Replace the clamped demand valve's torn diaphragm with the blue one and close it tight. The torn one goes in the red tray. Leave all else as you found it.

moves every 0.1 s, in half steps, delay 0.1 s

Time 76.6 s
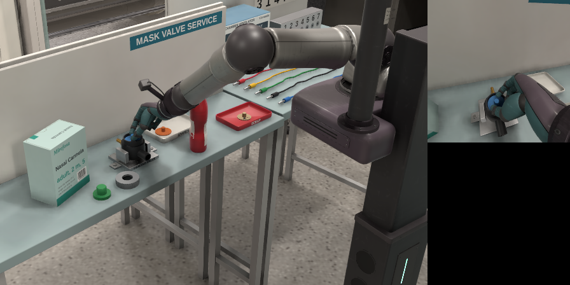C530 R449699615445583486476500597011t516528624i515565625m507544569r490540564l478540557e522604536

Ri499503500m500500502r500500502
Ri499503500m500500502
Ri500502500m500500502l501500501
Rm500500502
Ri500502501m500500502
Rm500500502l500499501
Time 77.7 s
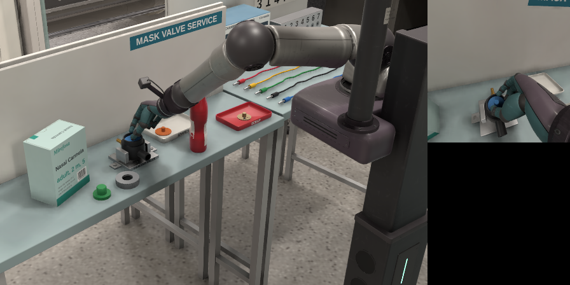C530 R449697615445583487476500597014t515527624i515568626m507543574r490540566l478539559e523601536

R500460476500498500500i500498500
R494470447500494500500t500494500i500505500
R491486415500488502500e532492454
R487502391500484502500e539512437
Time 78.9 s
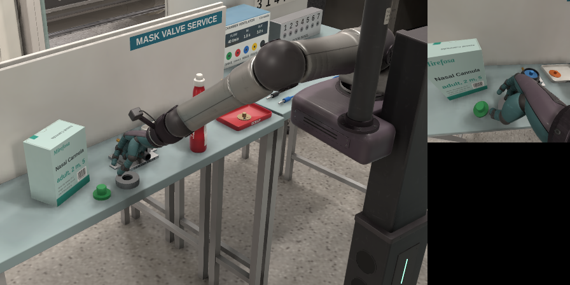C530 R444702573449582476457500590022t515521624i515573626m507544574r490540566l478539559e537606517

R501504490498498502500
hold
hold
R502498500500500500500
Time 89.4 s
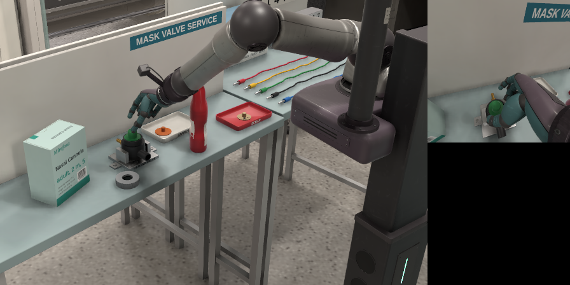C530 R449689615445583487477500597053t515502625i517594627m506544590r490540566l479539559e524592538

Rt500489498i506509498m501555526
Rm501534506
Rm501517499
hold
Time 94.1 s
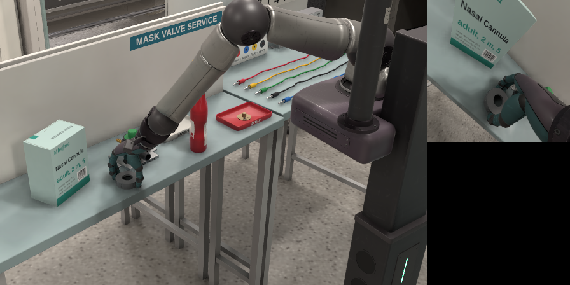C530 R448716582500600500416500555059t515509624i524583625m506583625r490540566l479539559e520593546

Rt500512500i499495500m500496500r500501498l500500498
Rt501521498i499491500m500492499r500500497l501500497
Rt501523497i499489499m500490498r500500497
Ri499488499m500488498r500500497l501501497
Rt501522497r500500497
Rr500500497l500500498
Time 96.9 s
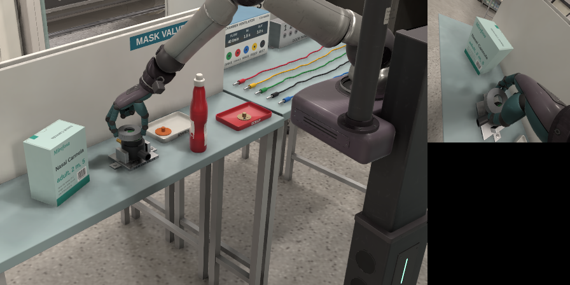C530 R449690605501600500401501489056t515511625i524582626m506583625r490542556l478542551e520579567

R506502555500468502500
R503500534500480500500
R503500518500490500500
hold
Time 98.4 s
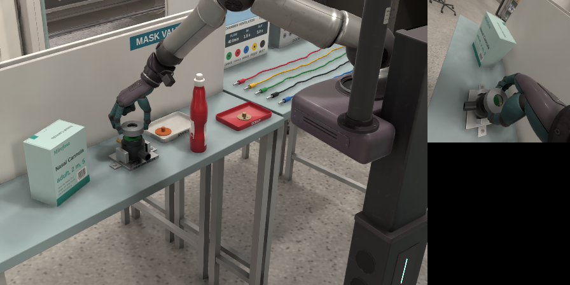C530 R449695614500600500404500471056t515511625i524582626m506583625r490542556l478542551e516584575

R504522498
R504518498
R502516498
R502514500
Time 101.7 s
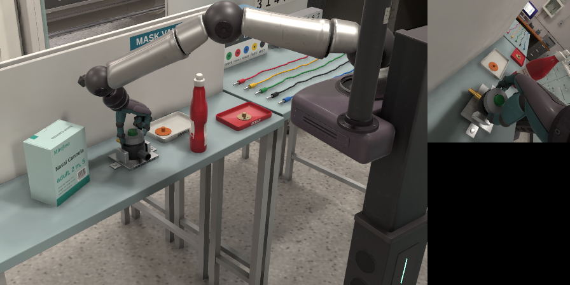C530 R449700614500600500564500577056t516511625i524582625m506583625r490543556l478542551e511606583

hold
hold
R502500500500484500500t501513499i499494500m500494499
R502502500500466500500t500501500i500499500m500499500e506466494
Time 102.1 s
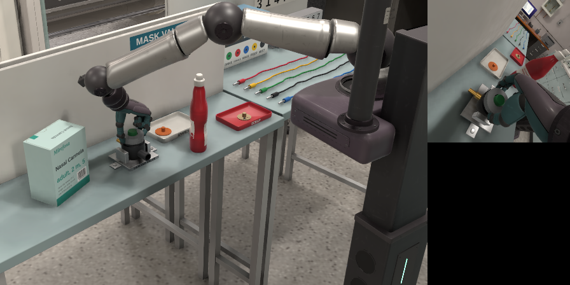C530 R449700614500600500563500578057t516511625i524582625m506583625r490543556l478542551e511606583

R502502500500434502500t500498500i500502500m500502500
R502500500500408502500t500496500i500504500m500504500
R502498500500384500500t500497500i500504500m500504500
R504496498500370500500
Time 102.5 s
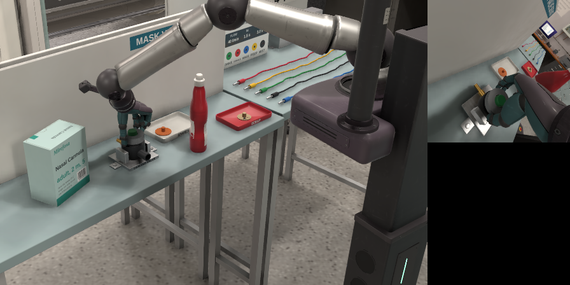C530 R448701615500600500522500597064t516507625i524586626m506586625r490543556l478542551e513592580

R504494498500364500500e535410495
R504496496500364500500
R506496496500374500500
R506498496500386500500
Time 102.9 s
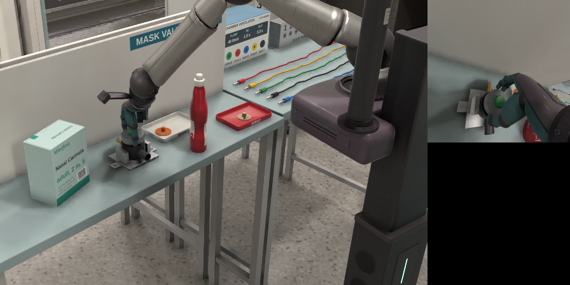C530 R448700615500600500449500586067t516505625i524587626m506587625r490543556l478542551e519579579

R508500497500398500500
R508500497498410500500
R508496497498420500500
R504492496500428500500r500499502l500499501
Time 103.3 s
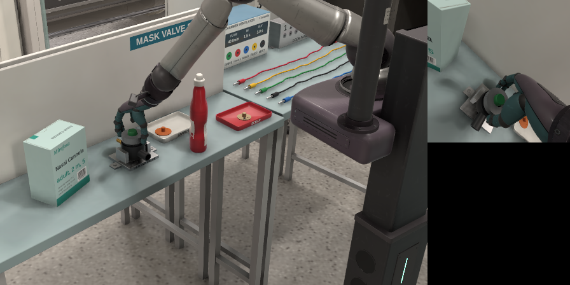C530 R449701614501600500412501547067t516505625i524587626m506587625r490543556l478542551e519581569

R502492498500426502500r500498504l501497503
R502496500500414502500t499501500r501497504l501498505
R502496502498404502500t499505500i500496500m500495500r500498508l501499507e482528551
R502498500498412502500
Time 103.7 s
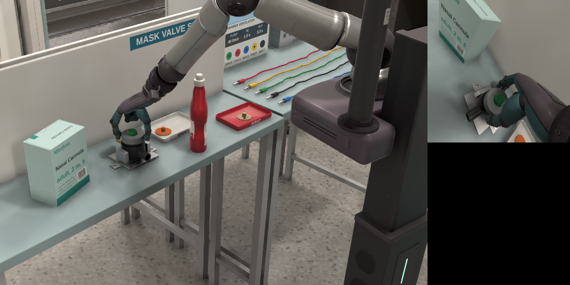C530 R449700614500600500400500501064t515507625i524586626m506586625r490540562l479539556e516585571

R504498498498436500500t500504500i500496500m500495500
R504498498500478500500t500499500i500495500m500496500
R504498498500518500500t500504500i500498500m500498500
R504498498500560502500t500513499i499494500m500494499r500501498l500500498
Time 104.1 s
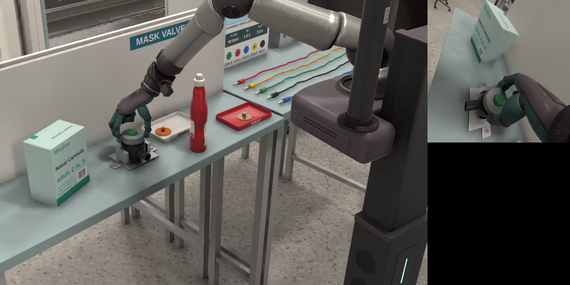C530 R449700614500600500402500479059t515508625i524583626m506582625r490540566l479539560e515587574

R504498500500586502500t501522497i499491499m500491498r500500497l501500497
R504498500500590500500t502522497i499490499m500490498e514482445
R504496500500580500500t502523497i499488499m500488498r500500497l501501497
R502498500500570500500r500500497
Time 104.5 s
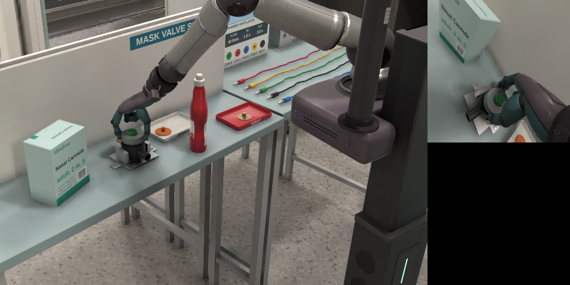C530 R449700614500600500403500526056t515511624i524582626m506582625r490540563l479539556e517584566

R504500500500564500500l500500498
R502498500502568500500r500500497l500500498e513454585
R502496500502574502500
R502496500500582500500r500501497l500501498
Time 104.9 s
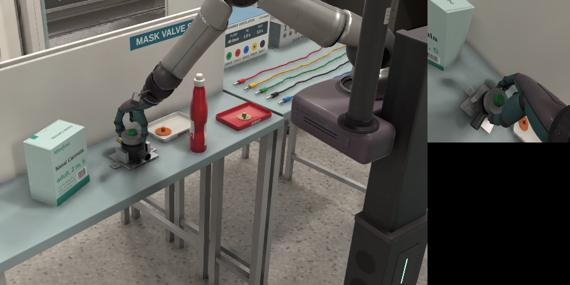C530 R449700615499600500421499561056t515510624i524581626m506581625r490540559l479540554e519578574

R502496500500592500500
R502496500500610498500
R502498498500624498500t503524497i499491499m500490498r500501499l500501498
R504498498498634500500
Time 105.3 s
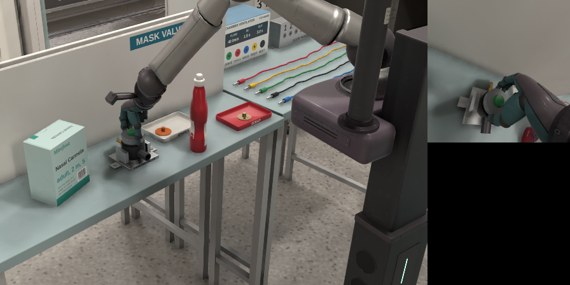C530 R449700615499600501469499595056t514509624i524580626m506580625r490541557l478541552e517582578

R504498498498634500500
R502498496498630500500t505524497r500501499
R502498496498614498500
R502498496500590498500
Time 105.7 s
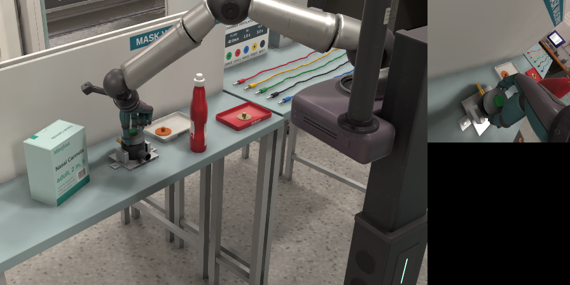C530 R449700615500600500542500591056t514509624i524581626m506581625r490542556l478542551e512597579

R502498498500554500500t502514499i499495499m500494499
R502498498500512500500t499501500i500499500m500499500
R500498500498468502500t499498500i500501500m500502500e506468496
R500496500500428500500t499496500i500503500m500503500
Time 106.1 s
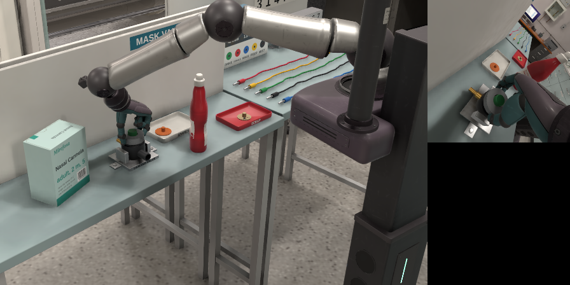C530 R449700615500600500556499583059t514508624i524582626m505582626r490542556l478542551e511602581

R502498500500398500500t500495500i500504500m500504500
R502498498500378500500
R504496498500368500500t501500500i500503500m500503500r500499502l500499501e533404491
R504496498500362500500r500498506l501498505
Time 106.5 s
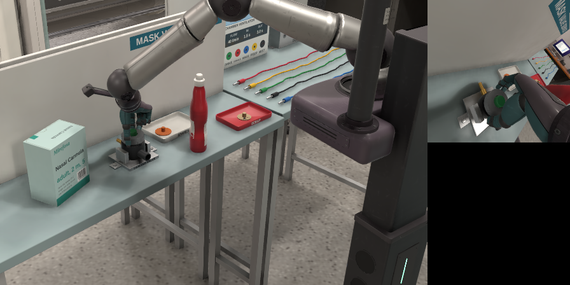C530 R448700615500600500496500600067t514504624i524586626m506586626r490542557l478541551e516586578

R504498496500364500500m501501500l500499504
R506500496500370500500t500502500l500499503
R508502495500378500500r500500502l500500502
R510502497498384500500r500500502e495520433
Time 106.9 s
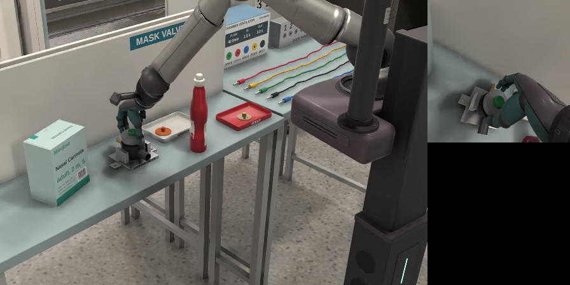C530 R448700615499600501428499570067t515505624i524587626m506587626r490540562l478540555e519578576

R508498497498390498500r500500502l501500502e488536443
R504494498500390500500t500501500r500500502
R502494500500388502500r500500502l500500502
R504496502498394502500t500505500i500495500m500495500l500499502
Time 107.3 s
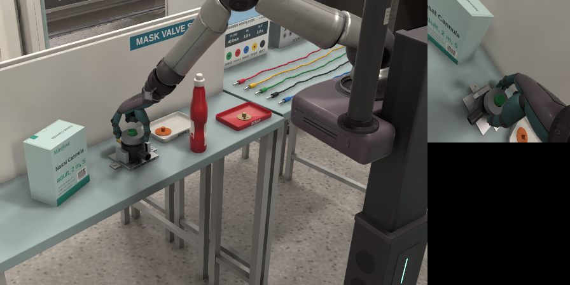C530 R449700614501600501401501513066t515506624i524587626m507587626r490540565l479540558e517583571

R504496502498414502500
R504498500498448502500t500505500m500495500
R504498498500488502500t500502500i500499500m500499500
R502498498500530500500t500510500i499495500m500495499r500500499l500501499e502496476
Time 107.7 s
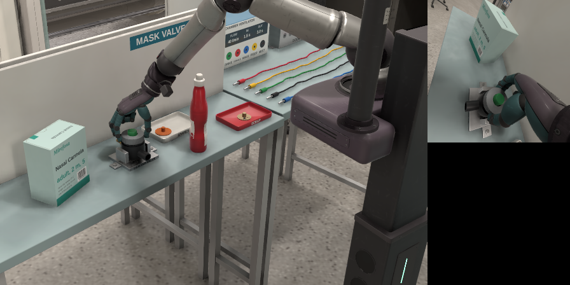C530 R449700615500600500403500477059t515509624i524584626m506583626r490540566l479539559e516586578

R502498498500570500500t501519498i499491499m500491498r500500497l501500497
R502498498500596500500t502522497i499489499m500489497l501501497
R502498498500606500500t503523497i499489499m500489498r500500497
R502500500500608502500t503523497i499489499m500489498r500500497l501501498
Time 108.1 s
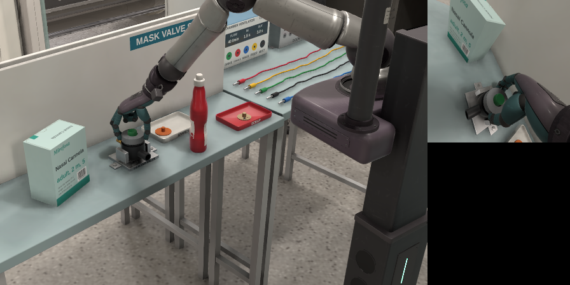C530 R449700614501600500402501522056t514511624i524582625m506582625r490540563l479540556e518582570

R500498500502612502500l500500498e513466541
R500498500502620502500r500500497l500500498
R502496500500630500500
R502496500500636500500i499491499r500501497l500501498
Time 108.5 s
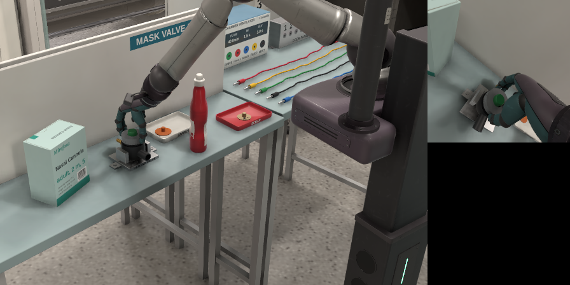C530 R449700615499600500437499577056t514509624i524581625m507580625r491540559l479540554e519579576

R504498498500640500500
R504498498500640500500e467580509
R504498498498638500500t505525497r499501499l500501499
R502498498498630500500
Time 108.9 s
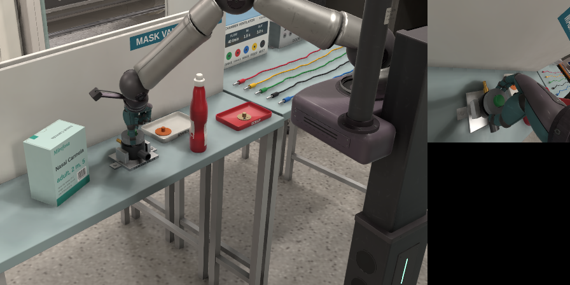C530 R449700615499600500511500599056t513509624i524581625m506581625r490541557l479541552e514589577

R502498498498610498500t506525496m499491498r499501499l500501499
R502498496500586498500
R502498498500556500500
R502496500500530500500t505523497i499489499m500489498r500502499
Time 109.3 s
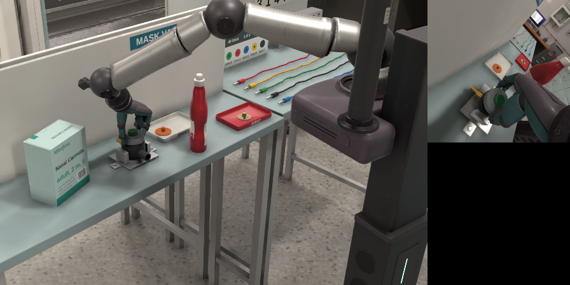C530 R449700614500600500560500580056t515511624i524583625m505582625r490542556l478542551e511604581

hold
hold
hold
R502498502500498502500t503521497i499489499
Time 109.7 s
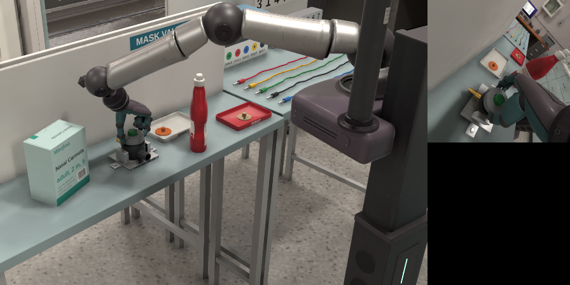C530 R449700614501600500564500577056t515511624i524583625m505582625r490543556l478542551e510606582

R502498502500486502500t501510500i500495500m500495500
R502496502500466500500t500499500i500501500m500501500
R502498502502436500500t500498500i500503500m500503500
R500498500502408500500t500496500i500504500m500505500
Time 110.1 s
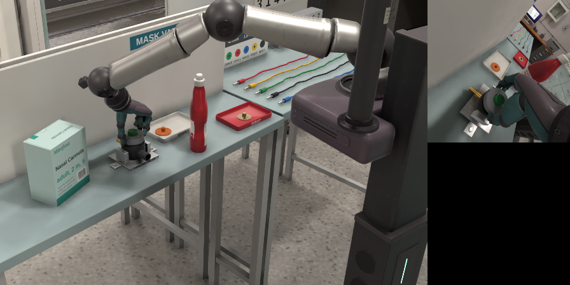C530 R449700614500600500551500586060t516509624i524584625m505584625r490543556l478542551e511601580

R504498500500386500500i500505500m500504500e528400476
R504496500500372500500t500497500i500502500m500502500
R504496498500364500500t500498500
R504496496500362500500
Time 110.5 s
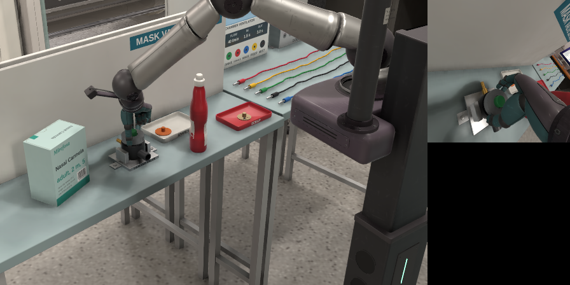C530 R448700615500600501484499599068t516505624i524588625m505587625r490543556l478542551e516585576

R506496496500364500500
R506498494500368500500
R508500495498370500500
R508500495498372500500e491526467
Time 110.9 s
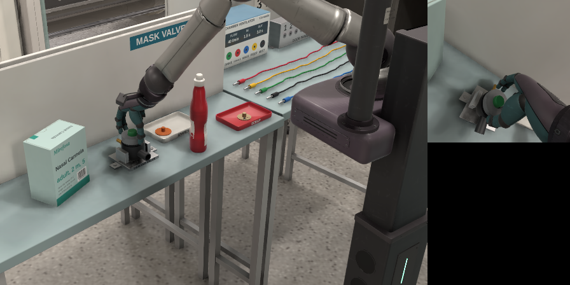C530 R448700615500600501420499560068t516504624i524588625m505587625r490543556l478542551e519579573

R508498499498374500500r500498502l500499502e484534501
R504496500500378502500t499502500i500498500m501499500r500497508l500499505
R504496502500394502500t499506500i500495500m501495500r500497510l501497508
R504498502500416502500i500495500
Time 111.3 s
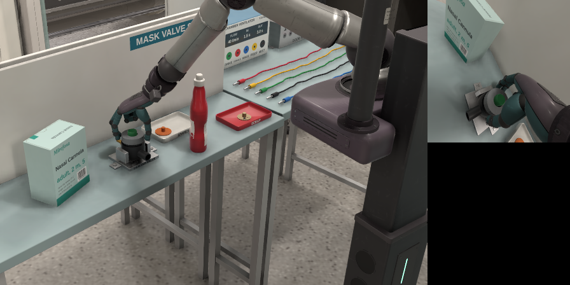C530 R449700614500600500400500495064t515506624i523585625m506586625r490540563l478540556e517583576

R504498502498456500500t500505500i500495500m500495500
R504498502498496500500t500501500i500499500m500499500
R502498500500540500500t500509500i500495500m500496499r500501499l500500499
R502498500500578500500t501518499i499491500m500492499r500500497l500500498
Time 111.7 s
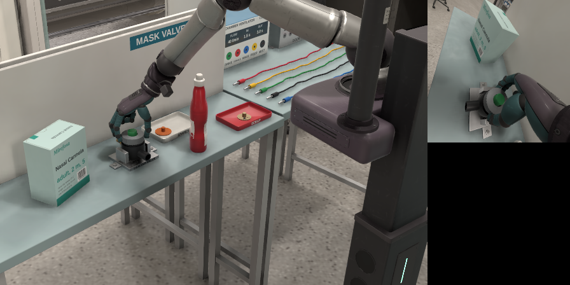C530 R449700614500600500401500483059t515509624i524583625m506583625r490540566l479539559e516584578

R502498500500604500500t502523497i499489499m500490498l501500497
R504498500500616500500r500500497
R502498500502622502500t502524497i499489499m500489498r500500497l501501497
R502498500502628502500t502523497r500500497e507482515
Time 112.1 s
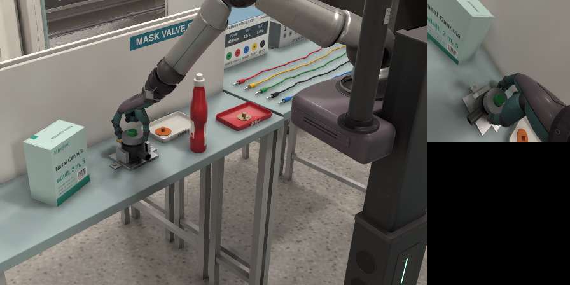C530 R449700614500600499410500543056t515510624i524581625m506582625r490540562l479539556e519580572

R502496500502634500500r500500497l500500498
R502498500500638500500m500491498r500501497l500500498
R504498498500640498500
R504498498500642500500
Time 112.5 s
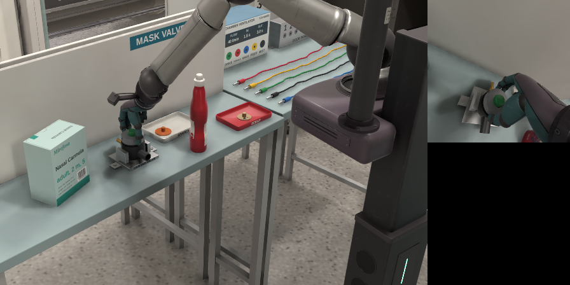C530 R448700615499600500466499594056t513509624i524580625m506580625r490541559l479540553e517582574

R504498498500638500500t504525497i499491499r500501498l500501499
R504498498500632500500
R504498498498618498500
R502498498498592498500t505525497r499501499l500501499
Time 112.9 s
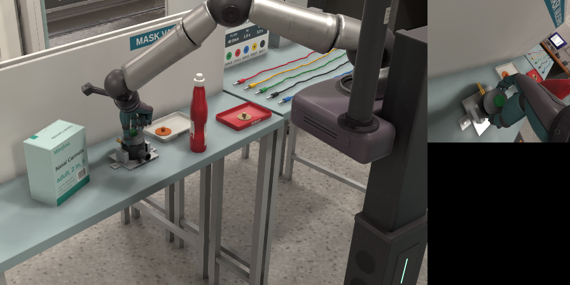C530 R449700615500600501540500592056t513510624i524581625m506581625r490542557l478540552e512597576

R502498498498558500500t503515499i499494500m500494499r500501499
R502498498500516500500t500502500i500498500m500498500r500499500l500500501
R502498498500474500500t499497500i500501500m500501500r500499501l500499501
R502498500500434500500t499495500i500503500m500503500e514436479
